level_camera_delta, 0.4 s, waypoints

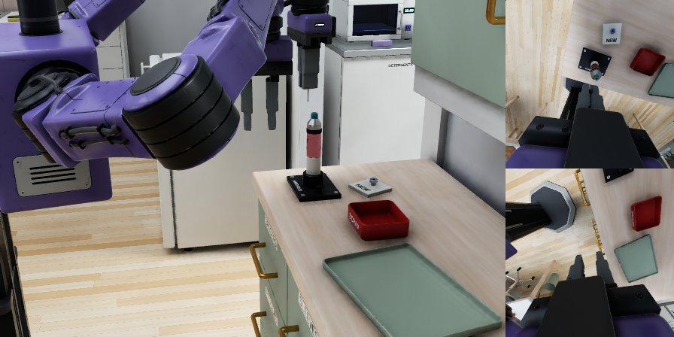R 6 267 884, 0 100 0, 100 0 2, 25. L 97 258 1096, 0 100 0, 29 0 -96, 5. Base. Camera 467, -1 36 93, 100 2 0

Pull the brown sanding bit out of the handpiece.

R541506578500500500500 L440494569500500500495 B500500500
